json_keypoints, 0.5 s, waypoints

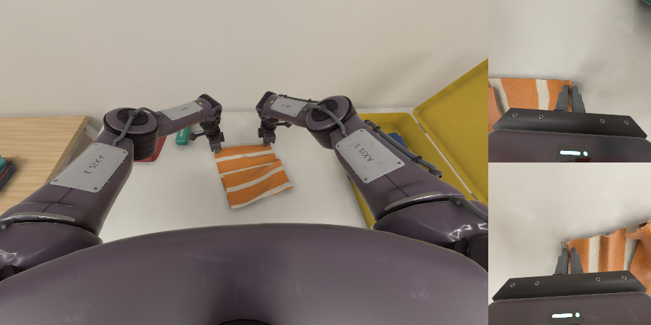R 622 -140 16, 1 0 -100, -99 -10 -1, 5. L 595 109 16, 0 0 -100, 98 20 0, 6. Base. Head -3 60. Camera 123 -4 704, 49 -3 -87, -5 -100 0
{"right": {"points": [620.6, -140.4, 136.2, 633.7, -139.1, 16.3, 609.3, -141.6, 16.1]}, "left": {"points": [595.0, 109.4, 135.7, 608.2, 112.0, 15.7, 582.2, 106.8, 15.7]}, "base": [0.0, 0.0, 0.000], "head": [-0.052, 1.048]}

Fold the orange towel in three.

{"right": {"points": [616.8, -141.8, 139.4, 628.0, -140.5, 19.5, 608.1, -142.7, 19.3]}, "left": {"points": [589.8, 108.7, 138.2, 604.1, 111.9, 18.3, 577.7, 106.4, 18.1]}, "base": [-0.1, 0.1, 0.000]}
